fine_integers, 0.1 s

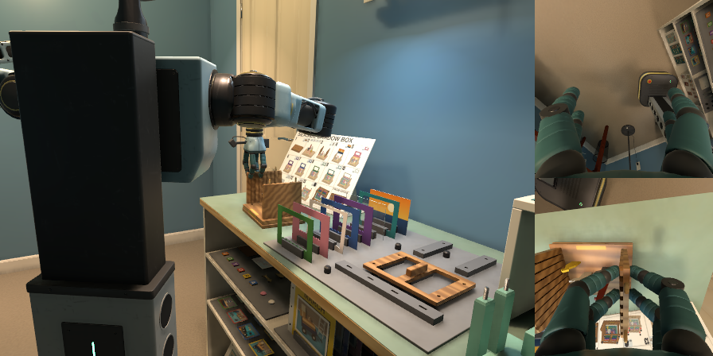R 536 -190 958, 1 -1 -100, 89 46 0, 8, tips 19 -11 131, 19 13 130, -19 12 131, -19 -12 131. L 385 422 1132, 0 0 -100, 0 -100 0, 112, tips 19 66 131, 19 -66 131, -19 -66 131, -19 66 131. Base. Camera -639 -319 1203, 97 7 -21, 7 -100 2
53574,-18958,95811,16304,26754,-45,768,1859,-1118,13082,1857,1270,13031,-1857,1211,13085,-1857,-1174,13055,38531,42171,113225,31399,-7,-32,11170,1858,6607,13105,1857,-6614,13102,-1857,-6614,13101,-1857,6609,13104,0,0,0

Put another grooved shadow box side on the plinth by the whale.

53573,-18963,95561,16296,26749,-44,0,1860,-195,12737,1857,-310,12336,-1857,-398,12379,-1857,428,12349,38529,42175,113224,31407,-6,-14,11170,1858,6608,13105,1857,-6614,13102,-1857,-6614,13101,-1857,6609,13104,10,7,-2
